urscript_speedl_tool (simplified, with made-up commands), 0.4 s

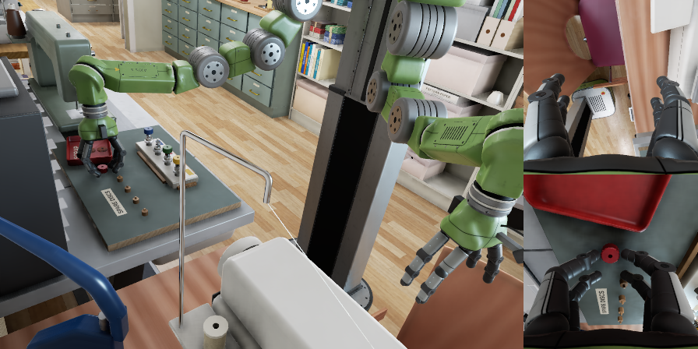R -368 585 913, 9 99 -11, 80 0 60, 29, tips 19 -22 146, 18 23 146, -18 23 146, -18 -23 147. L 366 443 458, 0 100 0, -93 0 -38, 126, tips 18 74 147, 18 -74 147, -18 -74 147, -18 74 147. Base. Camera 625, 6 52 85, 99 -12 0

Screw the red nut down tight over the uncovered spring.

right: speedl(in_tool([0.000, 0.000, 0.002, 0.00, 0.00, 0.00]), a=5)
right: rq_move(211)
right: set_thumb([0.000, 0.010, 0.000])
right: set_index([0.000, -0.010, 0.000])
right: set_middle([0.000, -0.012, 0.001])
right: set_ring([0.000, 0.011, 0.001])
left: speedl(in_tool([0.000, 0.000, 0.000, 0.00, 0.00, 0.00]), a=5)
left: rq_move(0)
left: set_thumb([0.000, 0.000, 0.000])
left: set_index([0.000, 0.000, 0.000])
left: set_middle([0.000, 0.000, 0.000])
left: set_ring([0.000, 0.000, 0.000])
set_base([0.000, 0.000, 0.000])
